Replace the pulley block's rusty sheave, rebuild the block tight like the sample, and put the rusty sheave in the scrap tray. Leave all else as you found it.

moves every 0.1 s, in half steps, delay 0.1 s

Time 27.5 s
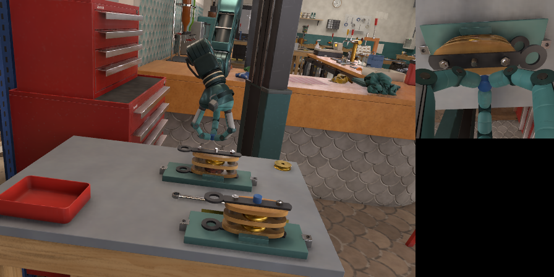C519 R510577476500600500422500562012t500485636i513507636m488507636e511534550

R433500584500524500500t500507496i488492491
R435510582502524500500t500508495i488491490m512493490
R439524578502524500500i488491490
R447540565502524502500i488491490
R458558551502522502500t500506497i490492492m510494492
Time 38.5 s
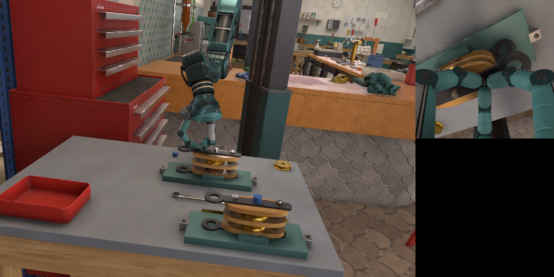C519 R503585471499600500435500576009t500487636i511506635m489506635e509533548

R500502500500390500500t500504498i495497498m503498498
R500502500502390500500t500505498i495497497m504497497
R500502500502388500500t500505497i494496496m505497496
R500502500502392500500i493496496
R500502502500404498500t500506496i493495495m506496495
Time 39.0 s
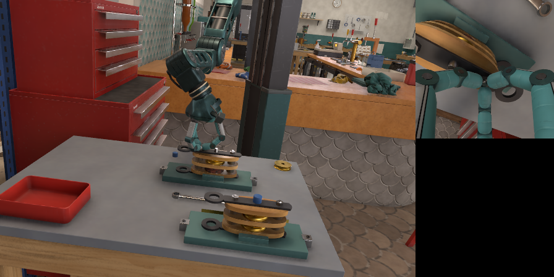C519 R503585471500600500400500495009t500487636i511506636m489506635e504522535

R500502500500416500500i492495495m507496495
R500502500500430500500i491495494m508495494
R500502502502458500500t500507496i491494494
Ri490494493m509494493
hold
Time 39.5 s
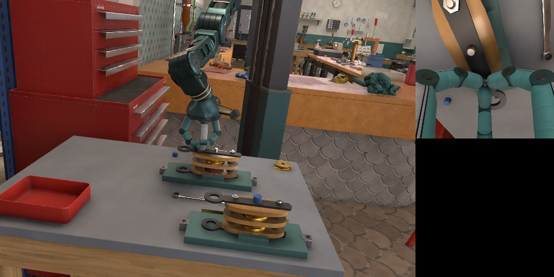C519 R503585471500600500420500440008t500488636i511506636m489506635e503504521

Rt500507495i489493492m510494492
Rt500505496i492495494m508495494
R500500502t500502499i497498499m502499499
R500500500500508500500t500499500i501500500m499500500
R498500500498536500500t500498500i501501500m499501500
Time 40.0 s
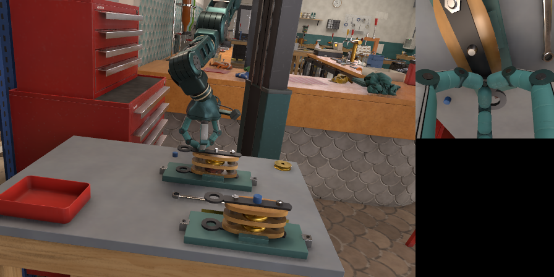C519 R503584471500600500420501440008t500488635i511506636m489506635e504503520

R498500500498564502500t500497500i502501500m498501500
R498500502500580500500t500497500i503502500m497502500
R500500500500596500500t500497500i503502500
R500502500500608500500t500497501m498501501
R502500502498614500500
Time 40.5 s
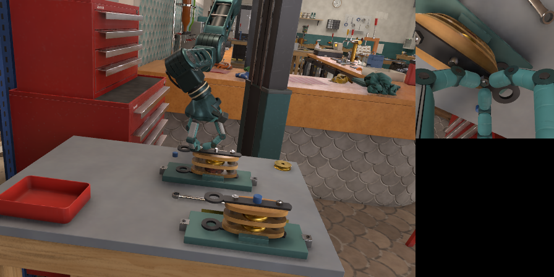C519 R503584471500600500400499503015t500484635i514508636m486508635e504519532

R500500502498616500500m499501501
R500500502500614500500
R502500502500614500500
R502500500498614500500
R502500500498600500500
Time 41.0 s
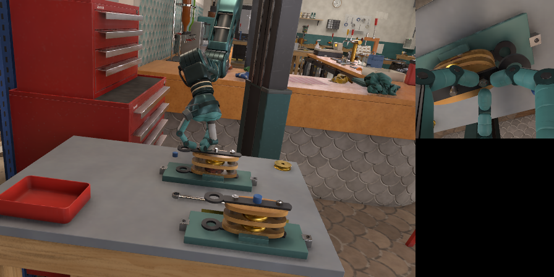C519 R502585471500600501463499593018t500483636i515509636m485509636e512535551

R502498500498558500500
R502500500
R500500500500502500500
hold
Rt500504500i497498500m503498500
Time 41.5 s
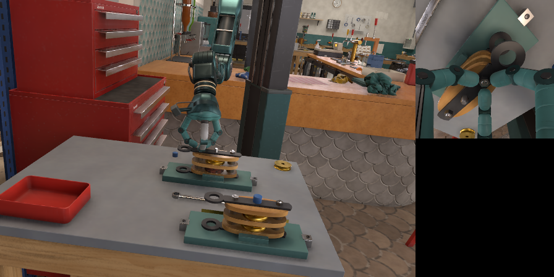C519 R503584471500600500488500599018t500483636i515509636m485509636e514536553

R500502500500502500500t500505500m504498500
R500504502t500505500i496498501m504498500
R500502502500494500500t500503498i496498498m504497497
R500500500502474500500t500506496i492495494m508495494
R500502502502436500500t500503498i496498497m504498497
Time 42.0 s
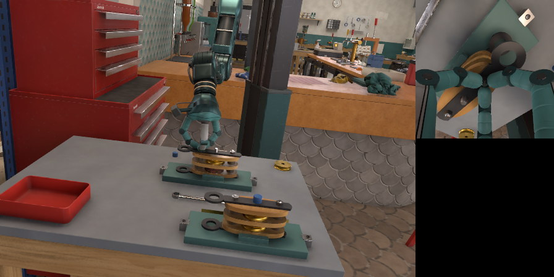C519 R503585471500600500485500599009t500487636i511506636m489506635e514536553

R498502502500404500500m503498499
R498502500500392500500i496498498
R498502500500388500500t500504498m504497498
R498502500502388498500i496497497
R498502500502388498500
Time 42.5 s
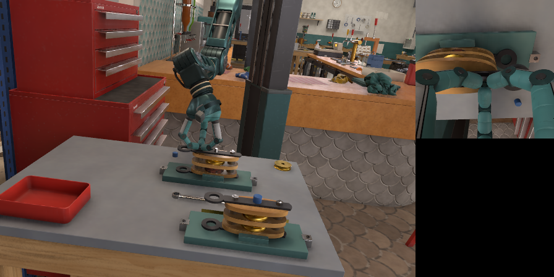C519 R503584471499600500409500542008t500488636i511506636m489506635e506528542

R498502500502388500500
R500502500500392500500
R500502500500406500500
R500502500500420500500
R500502500502434500500
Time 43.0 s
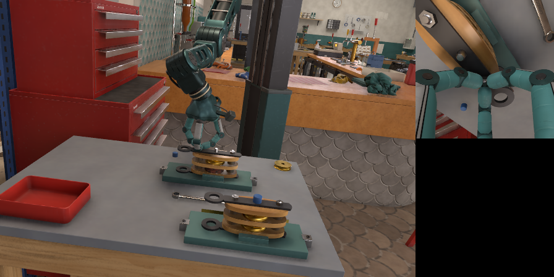C519 R503584471500600499408500460008t500488636i511506636m489506635e504514528

R500502500502462500500
hold
hold
R500502500500500500500i495497497m505497497
R500500500500506500500t500502499i498499499m502499499
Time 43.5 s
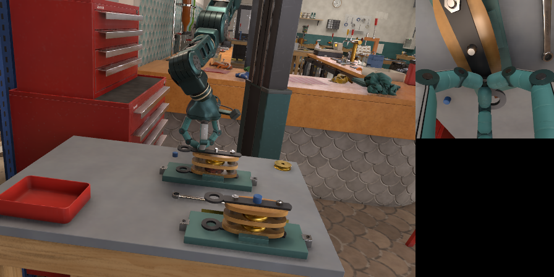C519 R503584471500600500420500440008t500488636i511506636m489506636e503503520

R498500500500532502500t500499500i501500500m499500500
R498500500500562500500
R500502500498580500500t500498500i502501500m498501500
R500502500498596500500t500497500i503502500m497502500
R498500500500608500500t500497500m497502500
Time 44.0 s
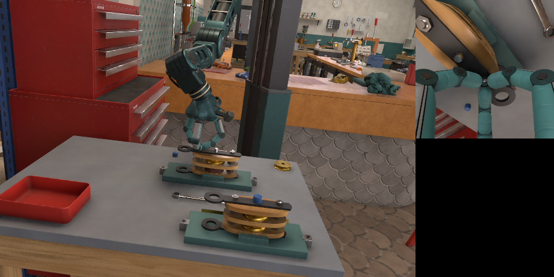C519 R503584471500600500402500481011t500486636i512507636m488507636e504515529

R500500502500614500500t500497500
R502500502498614500500
R502500502498614500500i501501500
R500500502500614500500i501501501m499501501
R502500502500614500500t500500501
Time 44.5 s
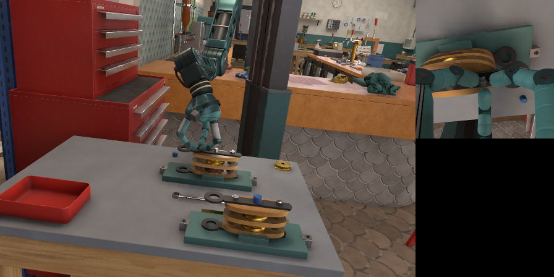C519 R502584471500600500434499575017t500483636i514508636m486508636e508531546

R502500500498604500500
R502500498498564500500
hold
hold
R500500500500500500500t500501500m501500500
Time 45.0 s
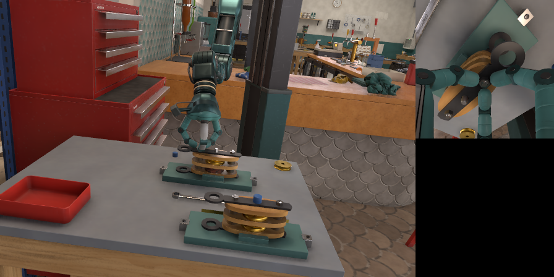C519 R503584471500600500488500599018t500483637i515509636m485509637e514536553

R500502502500510500500t500505500i496498500m504497500
R500502502500518500500
R502502500500506500500t500502500i498499500m502499500
R502500500500484500500t500505496i492496494m508496494
R498502502502444500500t500510492i486492488m514492488
